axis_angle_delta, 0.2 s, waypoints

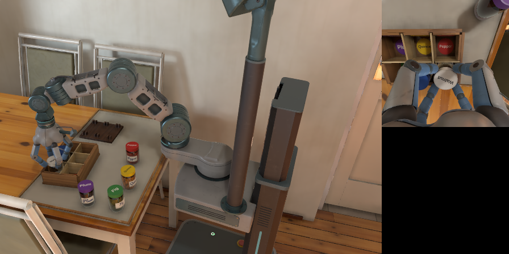R 631 217 101, 0 0 -100, 53 85 0, 53, tips 0 -35 157, 36 0 157, 0 37 157, -36 0 157. Base. Camera -196 1016 951, 28 -79 -55, -93 -36 4

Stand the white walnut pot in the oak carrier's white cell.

position: 0.0 0.0 0.0; gripper: 7.3; thumb: 0.0 -1.1 0.0; index: 0.9 0.0 0.0; middle: 0.0 1.0 0.0; ring: -1.1 0.0 0.0
base: 0.0 0.0 0.0
